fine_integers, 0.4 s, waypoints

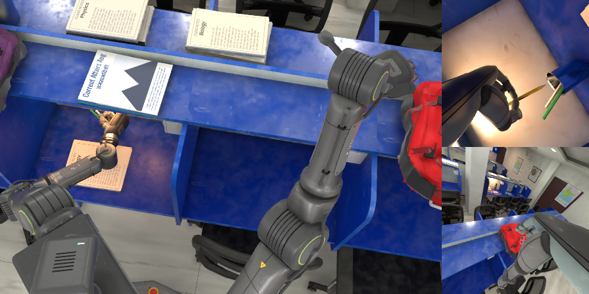R 745 -8 1763, 13 15 -98, 99 -11 11, 114, tips 18 -13 147, 25 124 148, 5 125 149, -15 125 145, -33 123 122. L 402 737 947, -2 98 -19, -100 0 8, 0, tips 21 -45 127, 23 -63 130, 8 -53 75, -12 -51 66, -26 -50 60. Camera 166 -240 2563, 28 33 -90, 81 -59 4
74511,-778,176321,-23055,-20733,-3037,11420,1777,-1274,14696,2509,12412,14841,471,12469,14912,-1492,12514,14471,-3343,12299,12237,40213,73657,94747,-13152,14040,11782,0,2080,-4470,12750,2270,-6332,12956,765,-5341,7483,-1237,-5129,6645,-2638,-4995,6039

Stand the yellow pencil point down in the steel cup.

74528,-767,176311,-23053,-20734,-3040,11420,1773,-1264,14699,2510,12407,14843,469,12464,14914,-1494,12507,14474,-3343,12294,12240,39859,75106,94842,-13748,12478,12258,0,2139,-4833,12606,2286,-6003,12776,764,-5306,7521,-1262,-5160,6618,-2591,-4992,6034
